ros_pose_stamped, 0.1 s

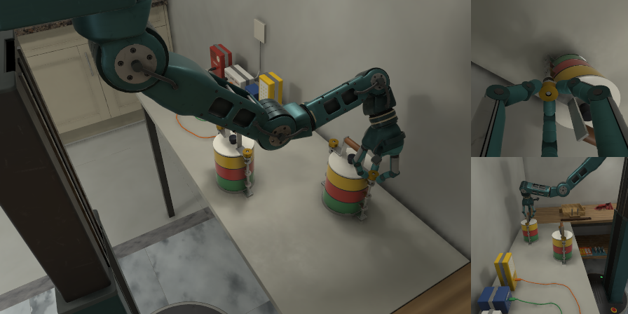R 608 -74 177, 0 1 -100, -14 99 1, 22, tips 0 -21 152, 17 10 151, -16 9 151. Base. Camera 8 -565 860, 30 69 -66, 90 -43 -4
pose: {position: {x: 0.6078, y: -0.0741, z: 0.1773}, orientation: {x: 0.070, y: -0.998, z: -0.004, w: 0.000}}
gripper: {position: 0.0223}
thumb: {thumb_x: 0.0000, thumb_y: -0.0210, thumb_z: 0.1520}
index: {index_x: 0.0167, index_y: 0.0096, index_z: 0.1508}
middle: {middle_x: -0.0157, middle_y: 0.0091, middle_z: 0.1515}
base: {forward: 0.0000, left: 0.0000, turn_left: 0.000}

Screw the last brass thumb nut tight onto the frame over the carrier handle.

pose: {position: {x: 0.6072, y: -0.0764, z: 0.1772}, orientation: {x: -0.156, y: -0.988, z: 0.001, w: 0.003}}
gripper: {position: 0.0077}
thumb: {thumb_x: 0.0000, thumb_y: -0.0180, thumb_z: 0.1511}
index: {index_x: 0.0147, index_y: 0.0086, index_z: 0.1498}
middle: {middle_x: -0.0127, middle_y: 0.0071, middle_z: 0.1505}
